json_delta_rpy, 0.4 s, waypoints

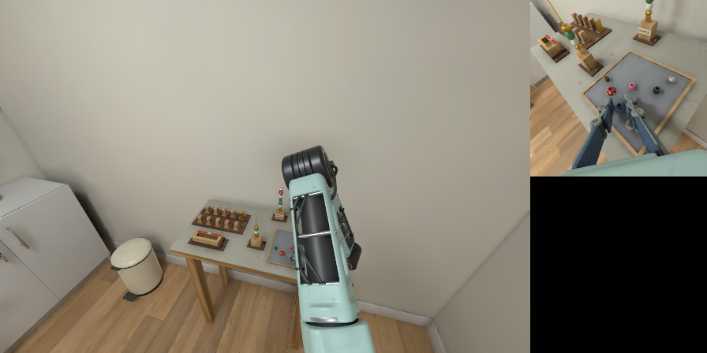R 507 -141 36, 63 32 -70, 45 -89 0, 24. Base. Camera 7 113 754, 83 -21 -52, -25 -97 0

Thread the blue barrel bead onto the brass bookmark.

{"arm": {"position": {"x": -0.3, "y": 0.3, "z": -6.8}, "rotation": {"roll": -0.1, "pitch": 0.0, "yaw": 0.0}}, "base": {"forward": -0.1, "left": 0.0, "turn_left": 0.0}}
